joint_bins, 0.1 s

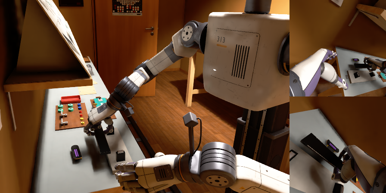R joints 13 54 -36 125 12 -87 54, 451 -316 865, -4 -25 -97, 98 -19 1, 19, tips 17 23 107, 17 69 108, 7 45 63, -10 42 56, -22 42 51. L joints 9 29 -24 118 59 -52 50, 463 25 956, -16 -87 -47, -99 12 11, 96, tips 15 12 123, 21 -106 124, 4 -106 125, -13 -107 122, -28 -104 102. Torso joints 740. Base. Camera 735 486 1347, -49 -80 -36, -86 51 2

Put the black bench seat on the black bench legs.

124 126 125 135 122 120 132 11 128 128 128 128 128 128 128 128 128 128 128 128 128 128 128 128 128 128 128 128 128 128 255 128 128 128 128 128 128 128 128 128 128 128 128 128 128 128 128 128 128 128
